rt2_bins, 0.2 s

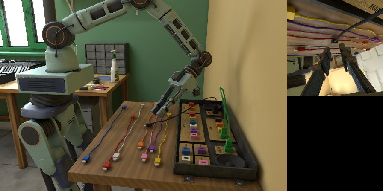R 449 -59 60, -57 -52 -64, 68 -74 0, 24. Base. Camera 542 -921 384, -17 94 -29, 98 17 -1

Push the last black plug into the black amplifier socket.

0 128 128 128 128 128 128 211 128 128 128
